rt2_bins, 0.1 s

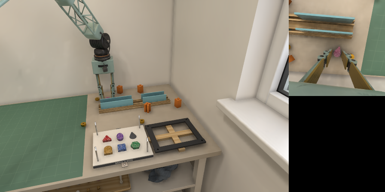R 896 297 829, 0 0 -100, -77 64 0, 43. Base. Camera 263 -578 1404, 65 58 -48, 66 -75 -3

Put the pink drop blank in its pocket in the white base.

0 128 128 128 128 128 128 249 128 128 128
